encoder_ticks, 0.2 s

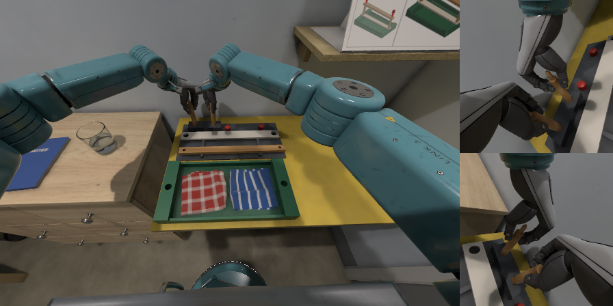R joints 99 -3 -86 44 69 -57 27, 693 50 114, 0 0 -100, 90 43 0, 14, tips 16 31 125, 21 59 125, 4 61 126. L joints 102 27 -92 68 79 -52 19, 694 128 114, 0 0 -100, -90 44 0, 14, tips 15 -29 125, 20 -59 125, 4 -58 125. Torso joints 210. Base. Head -2 52. Camera 185 -3 476, 62 -2 -79, -4 -100 0
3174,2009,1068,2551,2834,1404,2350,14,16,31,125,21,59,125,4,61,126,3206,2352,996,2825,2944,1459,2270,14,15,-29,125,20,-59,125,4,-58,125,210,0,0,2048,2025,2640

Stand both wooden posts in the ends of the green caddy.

3195,2010,1081,2553,2844,1381,2344,0,15,32,124,21,56,125,4,56,124,3235,2353,991,2827,2967,1442,2266,0,15,-32,124,20,-56,124,4,-56,125,210,0,0,2048,2025,2638
